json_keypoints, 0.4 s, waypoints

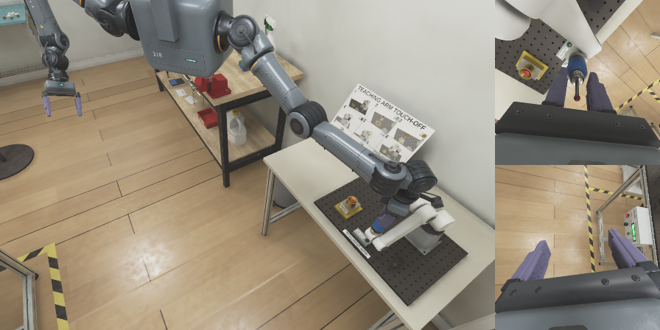R 276 -444 1090, 61 34 -72, 76 -51 40, 94. L 328 815 1023, 1 0 -100, 98 -20 1, 33. Base. Camera 886 517 1752, -65 -19 -74, -31 95 2
{"right": {"points": [203.7, -484.8, 1176.7, 233.1, -414.7, 1067.7, 319.7, -473.4, 1113.0]}, "left": {"points": [327.3, 815.8, 1143.1, 353.8, 810.2, 1023.3, 302.3, 820.7, 1023.0]}, "base": [0.0, 0.0, 0.000]}

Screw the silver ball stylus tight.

{"right": {"points": [203.1, -485.2, 1176.8, 232.5, -415.2, 1067.7, 319.1, -473.9, 1113.0]}, "left": {"points": [326.8, 815.2, 1142.0, 353.2, 810.3, 1022.1, 301.3, 818.7, 1021.9]}}
